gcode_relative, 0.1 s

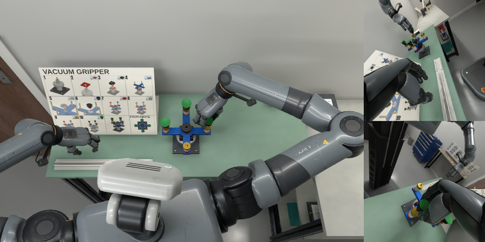R 397 -260 196, 1 -1 -100, -26 96 -1, 22, tips 16 27 123, 25 66 125, 6 66 124, -13 41 60. L 415 185 152, -1 0 -100, -9 100 0, 36, tips 17 -20 124, 26 -72 124, 6 -73 124, -13 -41 67. Camera -40 -46 1141, 43 -12 -89, -25 -97 0

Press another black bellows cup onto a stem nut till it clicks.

T1 G91 G1 X0.0 Y0.0 Z0.0 A0.0 B0.0 C0.0 S7.6
